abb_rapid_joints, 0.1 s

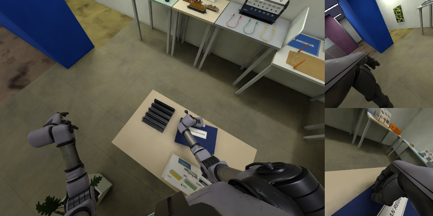R joints -4 -1 67 -38 -76 117, 319 -369 829, 0 0 -100, -22 -97 0, 20, tips 15 26 125, 22 61 126, 5 61 126, -11 40 66, -27 38 60. L joints 14 23 96 10 -68 27, 575 431 1112, 14 -6 -99, -92 -39 -11, 96, tips 15 12 123, 26 -105 124, 5 -106 125, -16 -106 122, -40 -102 103. Torso joints 679. Base. Camera 212 -21 1766, 34 -14 -93, -37 -93 0
T_ROB_R: MoveAbsJ [-3.9,-1.1,67.1,-38.4,-76.3,116.8], vmax, fine, tool0;
T_ROB_R: g_MoveTo 20.1;
T_ROB_R: Set_thumb [14.9,25.6,124.9];
T_ROB_R: Set_index [21.6,60.7,126.3];
T_ROB_R: Set_middle [5.0,60.8,125.5];
T_ROB_R: Set_ring [-11.3,40.2,66.2];
T_ROB_R: Set_little [-27.1,37.7,59.9];
T_ROB_L: MoveAbsJ [14.5,22.6,95.5,10.0,-68.1,27.3], vmax, fine, tool0;
T_ROB_L: g_MoveTo 96.0;
T_ROB_L: Set_thumb [15.0,12.0,123.1];
T_ROB_L: Set_index [25.9,-105.5,124.4];
T_ROB_L: Set_middle [5.0,-106.2,125.3];
T_ROB_L: Set_ring [-16.1,-106.3,121.7];
T_ROB_L: Set_little [-39.7,-102.0,103.2];
Set_torso [678.9];
Set_base [0.0,0.0,0.0];

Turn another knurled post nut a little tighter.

T_ROB_R: MoveAbsJ [-3.4,-1.2,66.5,-38.2,-76.7,117.6], vmax, fine, tool0;
T_ROB_R: g_MoveTo 3.0;
T_ROB_R: Set_thumb [15.9,43.6,119.9];
T_ROB_R: Set_index [20.6,53.7,123.3];
T_ROB_R: Set_middle [5.0,51.8,122.5];
T_ROB_R: Set_ring [-11.3,40.2,64.2];
T_ROB_R: Set_little [-27.1,37.7,57.9];
T_ROB_L: Set_thumb [15.0,11.9,123.1];
T_ROB_L: Set_index [25.9,-105.4,124.4];
Set_base [0.2,0.1,0.0];
